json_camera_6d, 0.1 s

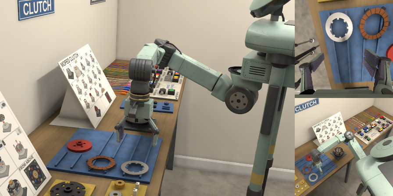R -34 143 1213, -6 94 33, -97 -13 22, 106. Base. Camera 1426, 6 -94 -32
{"arm": {"position": [-0.034, 0.143, 1.213], "rotation": [-0.253, 0.305, -0.918, -0.966, -0.134, 0.222], "gripper": 0.106}, "base": [0.000, 0.000, 0.000]}

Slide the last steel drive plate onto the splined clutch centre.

{"arm": {"position": [-0.036, 0.166, 1.172], "rotation": [-0.199, 0.304, -0.932, -0.978, -0.122, 0.169], "gripper": 0.106}, "base": [0.000, 0.000, 0.000]}
